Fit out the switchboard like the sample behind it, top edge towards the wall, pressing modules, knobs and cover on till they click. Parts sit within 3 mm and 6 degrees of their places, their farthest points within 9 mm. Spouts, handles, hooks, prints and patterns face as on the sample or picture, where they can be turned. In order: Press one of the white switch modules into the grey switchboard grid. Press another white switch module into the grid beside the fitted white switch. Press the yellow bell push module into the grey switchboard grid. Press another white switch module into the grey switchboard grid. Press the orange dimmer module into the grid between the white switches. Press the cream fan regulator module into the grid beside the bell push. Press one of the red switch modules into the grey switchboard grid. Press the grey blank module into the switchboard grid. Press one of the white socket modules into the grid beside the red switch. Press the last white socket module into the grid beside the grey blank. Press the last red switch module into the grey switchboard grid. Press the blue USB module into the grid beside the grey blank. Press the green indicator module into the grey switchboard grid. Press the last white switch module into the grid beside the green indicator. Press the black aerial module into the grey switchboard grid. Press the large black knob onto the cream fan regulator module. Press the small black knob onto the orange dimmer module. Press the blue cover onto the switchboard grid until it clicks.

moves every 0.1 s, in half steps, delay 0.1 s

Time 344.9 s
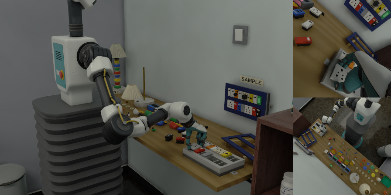C516 R554660600500600500583500555047t515513624i524575625m506575625r490543556l478542551e470615537

Ri500507500r500500503
Rt500499500i500504500r500499504l500499504
Rt500501500r500497504l500499504
R501492502t500502500r500498506l501499506
R501474502r500500504
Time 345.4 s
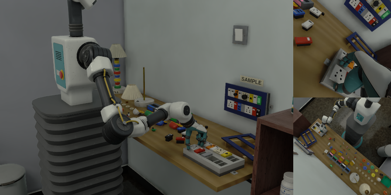C516 R554660600500600500583500555057t515510624i524582625m506582625r490541560l478540555e470615537

R493466496r500501504l500500503
R475476478r500500502l500500502
R463492467
R466498470r500499501
R476500484
